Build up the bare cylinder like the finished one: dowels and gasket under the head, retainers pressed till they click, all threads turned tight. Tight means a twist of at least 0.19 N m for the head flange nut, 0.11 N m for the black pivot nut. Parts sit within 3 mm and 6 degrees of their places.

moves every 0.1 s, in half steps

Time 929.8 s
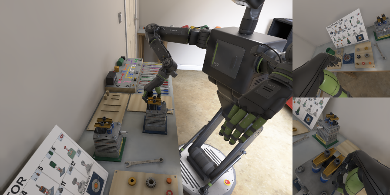C534 R512633436503596473403496475006t518532607i518562608m506543574r490540566l479539559e513562525 L565577334500600501591500542096t515512623i521394624m504394625r487393622l472396602e644575323

Ri500494500
Rt500501500i500499500
Rt500498500i500499499
Rt501506496i502491494m500500499r500500499l500501499
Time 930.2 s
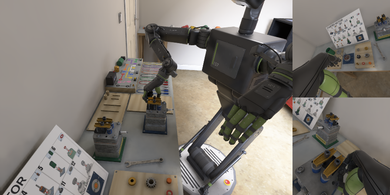C534 R512633436503596473403496475004t518533606i518561608m506543574r490540566l479539559e513562525 L565577334500600501591500542096t515512623i521394624m504394625r487393622l472396602e644575323

Rt502517489i504480487m500500497r500500497l501500498
Rt503526482i506473479l501500497
Rt504526481i507473477m500500497r500500497l501501497
R504498504500504500500t504528480i507471476m500500497r500500497l501500497
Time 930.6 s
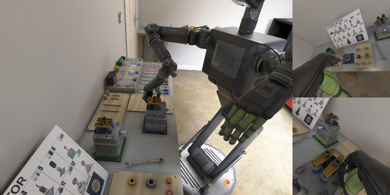C534 R512633436503596473403496475001t518536605i518560608m506544571r490540563l479540556e513562525 L565577334500600501591500542096t515512623i521394624m504394625r487393622l472396602e644575323

R502498506500508500500m500500497r500500497l501500498
R502498506500510500500i507470475m500500497r500500497l500500498
R502500508500512500500i508470474m500500497r500501497l500500498
R500500510500512500500
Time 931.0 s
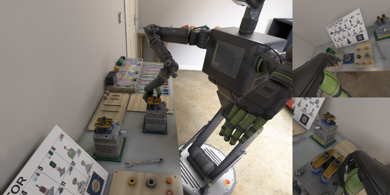C534 R512633436501596473402496482000t517537606i518561609m506544567r490541559l479539553e513563524 L565577334500600501591500542096t515512623i521394624m504394625r487393622l472396602e644575323

R500500512500512500500t505526479m500500497r500501497l500501498
R500500514500512500500
R501500516502512500500
Ri507469473m500501498r500501499l500501499
